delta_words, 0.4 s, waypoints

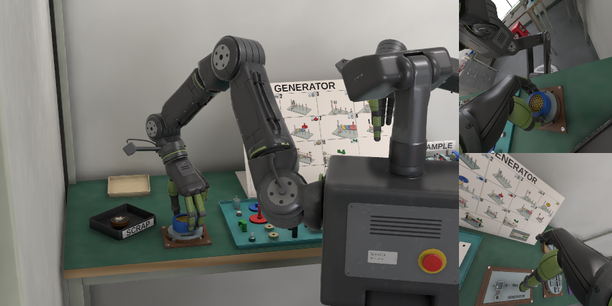R 348 575 1730, 0 100 0, 17 0 98, 96, tips 15 -12 123, 21 106 124, 4 106 125, -13 107 122, -28 104 102. L -106 748 1595, 1 100 1, -60 0 80, 51, tips 14 -14 124, 24 -80 125, 6 -80 125, -10 -43 56, -22 -41 51. Base. Camera 1571, 0 34 94, 100 1 0

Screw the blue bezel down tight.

R right 0 tipaway 0 L right 1 down 1 near 1 cw 47 close 15t501482497i499510499m500508498r500501500l500500500 B500500500
